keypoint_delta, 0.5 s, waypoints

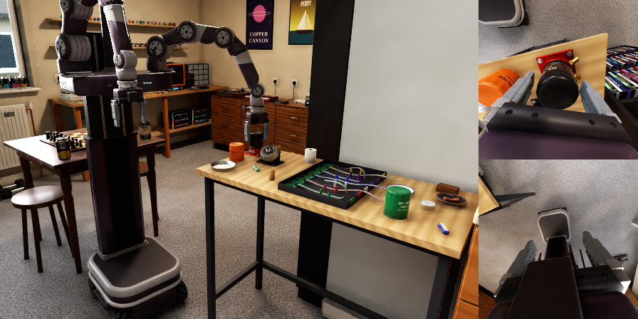R -405 269 1294, 0 100 0, -76 0 -65, 94. L 86 410 1617, 0 100 -1, 89 0 45, 90. Base. Camera 486, 0 31 95, 100 -1 0

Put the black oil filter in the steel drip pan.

R500500500 L500501500490499385511500617 B500500500
